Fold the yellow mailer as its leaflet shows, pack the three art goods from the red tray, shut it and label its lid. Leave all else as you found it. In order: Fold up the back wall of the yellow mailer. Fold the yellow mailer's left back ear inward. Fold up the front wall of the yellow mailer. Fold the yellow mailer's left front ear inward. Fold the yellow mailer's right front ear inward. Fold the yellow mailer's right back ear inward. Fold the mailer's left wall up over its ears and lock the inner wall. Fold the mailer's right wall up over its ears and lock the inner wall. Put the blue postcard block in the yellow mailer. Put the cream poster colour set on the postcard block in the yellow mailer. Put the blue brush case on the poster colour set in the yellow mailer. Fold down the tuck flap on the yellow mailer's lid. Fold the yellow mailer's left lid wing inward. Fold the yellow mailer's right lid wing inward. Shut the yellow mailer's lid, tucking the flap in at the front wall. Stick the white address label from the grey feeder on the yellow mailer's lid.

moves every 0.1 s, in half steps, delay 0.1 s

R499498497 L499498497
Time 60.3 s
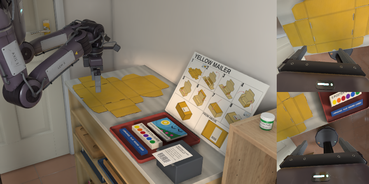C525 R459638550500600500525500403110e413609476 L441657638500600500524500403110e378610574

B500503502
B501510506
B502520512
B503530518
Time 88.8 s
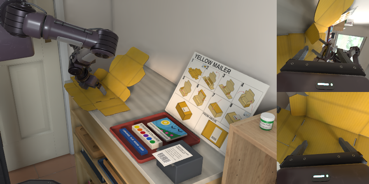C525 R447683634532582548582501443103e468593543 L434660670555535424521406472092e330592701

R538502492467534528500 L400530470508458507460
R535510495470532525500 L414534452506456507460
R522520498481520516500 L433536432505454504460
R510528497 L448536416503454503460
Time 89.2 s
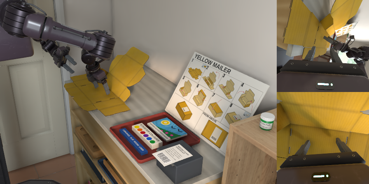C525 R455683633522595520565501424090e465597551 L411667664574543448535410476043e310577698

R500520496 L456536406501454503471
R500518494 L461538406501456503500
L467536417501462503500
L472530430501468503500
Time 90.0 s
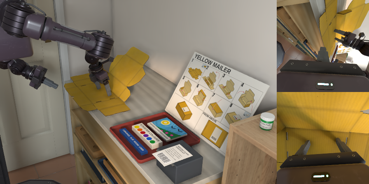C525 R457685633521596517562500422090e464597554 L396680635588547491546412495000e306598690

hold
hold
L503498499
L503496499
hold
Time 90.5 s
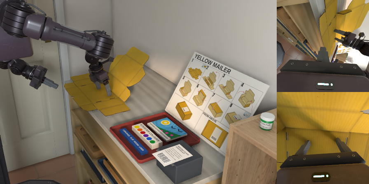C525 R457685633521596516562500422090e464597554 L396679635588546490546411495000e306598690

hold
L501500498
hold
L508510497
L523532492e516532492
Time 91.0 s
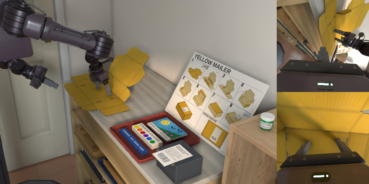C525 R457685633520596516562500422090e464597554 L397679635588546490546411495000e306598690

L532546489
L537550489
L539542490
L543522494
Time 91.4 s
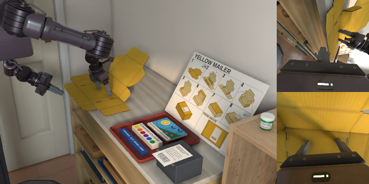C525 R457685633520597516562500422090e464597554 L404689633588546490546411495000e310607686

L542498498501500503500
L535470499
L525452502
L527440509
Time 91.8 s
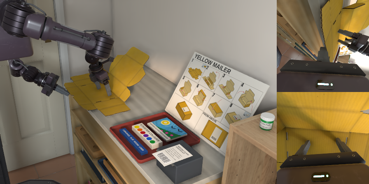C525 R457685633521596516562500422090e464597554 L411687633587548491547412495000e313611686

L534440512
L543446517
L552456521
L557470525
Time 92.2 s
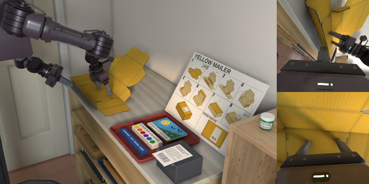C525 R457685633521596517562500422090e464597554 L418677636587548491548412495000e313605689

L558486526e526502511
L558504528e530512506
L548512524e523516501
L527508513e513510499
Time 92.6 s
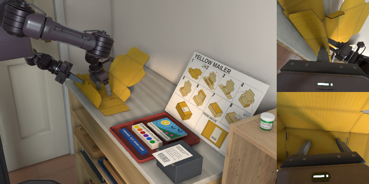C525 R457685634521596516562500421090e464597554 L429676642587548491547412495000e318605691

L499496497
L473484482
L451486471
L439502469
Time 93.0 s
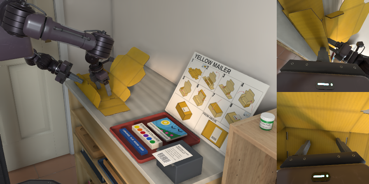C525 R457685634521596516562500421090e464597554 L426674640588547491547412495000e318605691

L435514489
L433520531
L439518566500506500500
L451512573500520504500
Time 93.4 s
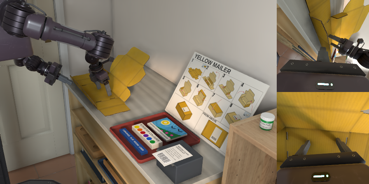C525 R457685634521596517562500421090e464597554 L412677643588547490547412494000e312600692

L471504566503534510500
L494496558504542510500
L518490546504544510500
L543482526503540510500
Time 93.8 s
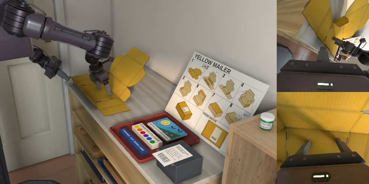C525 R457685634521596516562500421090e464597554 L408678657579553469549415480000e309583697

L560482505503538508500
L567486484504540506500
L559492466506540507500
L545498447506538507500e562546508
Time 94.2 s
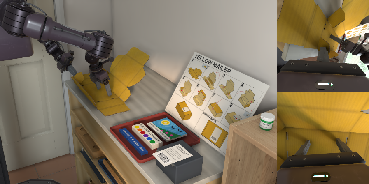C525 R457685634521596516562500421090e464597554 L420675658564558449544418463000e315586699

L529504434504534506500
L514510428503526503500
L503512441501516503500
L499506470
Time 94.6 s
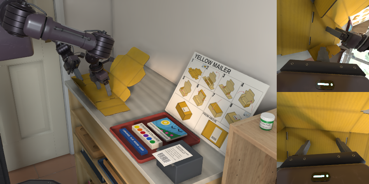C525 R457685634521596516562500421090e464597554 L426676644549561438537421451000e327594700

R497506490504496500500 L498496504500502500500
R499478480517492496500 L497486538
R503446467531488493500 L490482563
R504414454541484491500e529462361 L476480568
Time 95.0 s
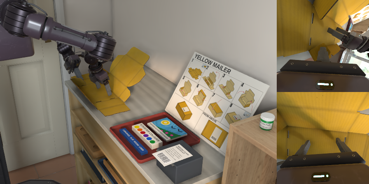C525 R457682631522594525565505424090e466597548 L426675648547561437537421451000e327594700

R499412435542492498475e512458339 L475470566506504500517
R492432415542510513500e482468316 L489448558516512504500
R490454399541522527460e451470309 L513440538527516509538
R490470388538528535460e425462318 L540446508539518511500
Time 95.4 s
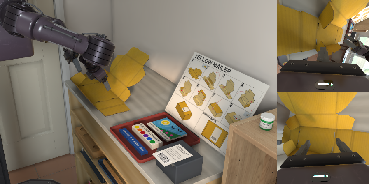C525 R456665613518582554560534428090e464588503 L423665663541570441535428440005e325586702

R486488386534528540460e410456344 L557464478547516513540
R476510391532524543460e409452379 L563488457554510511537
R464534403529516546460 L564504448556506510540
R454562423522506546460 L566510445557504508500
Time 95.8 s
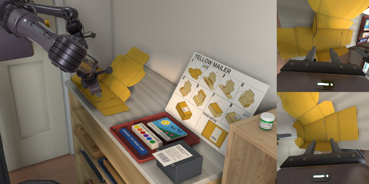C525 R451667589504571570531566431050e445578476 L436661655530590469534460415062e347591703

R452574444518498542460 L562512448557504508528e666508464
R458566459514496534460 L555518455555504507500e668482450
R470544473510498523460 L544536466545502506500e639472446
R484520487504498512473 L527570476523500503500e578500456
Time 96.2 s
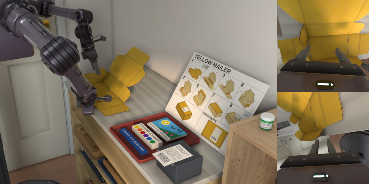C525 R443680580487562577514578439020e444580475 L448664646525597503532494406090e373591696

L512586486e527530470
L500582496
L496564500
L498548499
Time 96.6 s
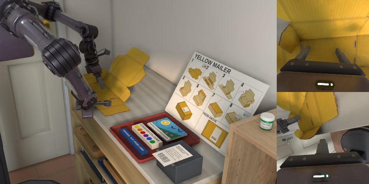C525 R442681580485561578512579440000e445581476 L451683644524597509533500406090e383596688

L498530499
L496516498
hold
R499500502
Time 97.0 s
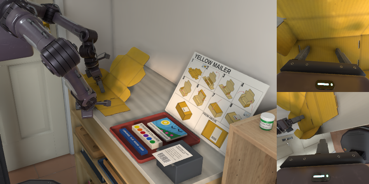C525 R442681579485561578512579440000e445581476 L451685644525596509533500406090e383597688

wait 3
R499498502
hold
hold
R506496528500502500500
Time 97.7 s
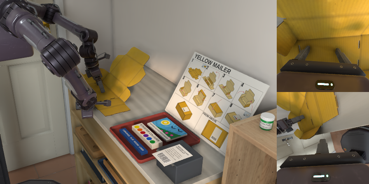C525 R442681579485561578512579440000e445581476 L451685644525596509533500406090e383597688

R513492553
R523482555500496500500
R530474547500490500500
R533472546500488500500
